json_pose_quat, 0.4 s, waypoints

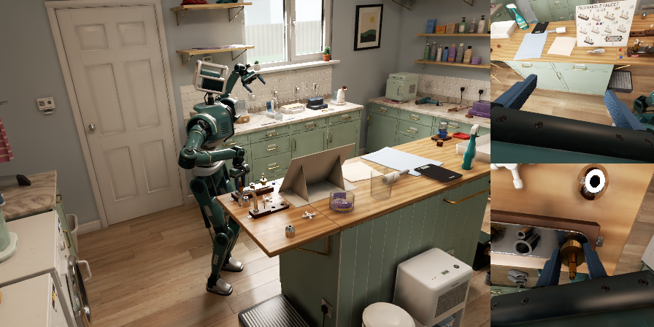R 287 -288 950, 0 1 -100, -43 -90 0, 36. L 205 432 1379, 73 -37 -57, -63 -69 -36, 110. Base. Camera 899 -1941 1811, -30 87 -38, 95 30 -6
{"right": {"position": [0.287, -0.288, 0.950], "rotation": [0.002, -0.975, 0.222, 0.002], "gripper": 0.036}, "left": {"position": [0.205, 0.432, 1.379], "rotation": [0.004, 0.793, -0.395, 0.463], "gripper": 0.110}, "base": [0.000, 0.000, 0.000]}

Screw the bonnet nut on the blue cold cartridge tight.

{"right": {"position": [0.285, -0.289, 0.950], "rotation": [0.000, -0.783, 0.622, 0.005], "gripper": 0.026}, "left": {"position": [0.204, 0.431, 1.378]}}
